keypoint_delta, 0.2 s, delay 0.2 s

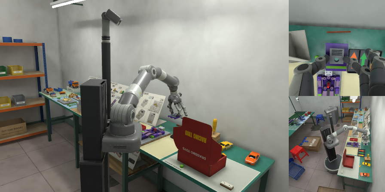R 285 593 1800, 14 98 10, 67 -2 -74, 40, tips 0 -34 176, 30 94 176, 0 29 178, -30 96 176. Base. Camera 1558, 1 24 97, 100 -3 0

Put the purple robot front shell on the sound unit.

R499500500511499489491500511t500513497i500500501m500482495r500499500 B440500500
